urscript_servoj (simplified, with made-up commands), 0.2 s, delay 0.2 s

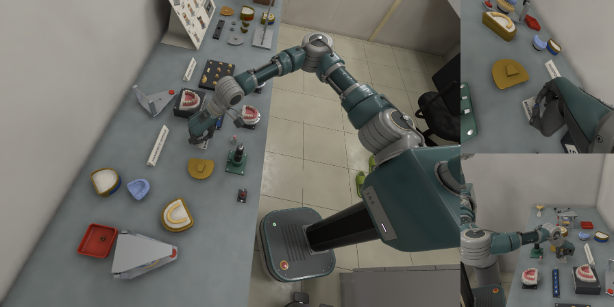R joints 95 78 -104 102 86 -43 5, 542 -337 19, 1 0 -100, 94 35 1, 3, tips 18 32 106, 19 56 109, 6 44 67, -10 41 59, -22 40 54. Torso joints 629. Base. Camera 565 93 693, -16 -47 -87, -98 14 10
servoj([1.6506, 1.3601, -1.8229, 1.7778, 1.4964, -0.7451, 0.0832])
rq_move(248)
set_thumb([0.018, 0.032, 0.106])
set_index([0.019, 0.056, 0.109])
set_middle([0.006, 0.044, 0.067])
set_ring([-0.010, 0.041, 0.059])
set_little([-0.022, 0.040, 0.054])
set_torso([0.629])
set_base([0.000, 0.000, 0.0000])

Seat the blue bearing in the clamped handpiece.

servoj([1.7731, 1.3907, -1.8067, 1.8403, 1.4877, -0.8742, 0.1862])
rq_move(255)
set_thumb([0.018, 0.034, 0.105])
set_index([0.020, 0.052, 0.107])
set_ring([-0.010, 0.042, 0.059])
set_little([-0.021, 0.040, 0.054])
set_base([0.000, 0.000, 0.0001])
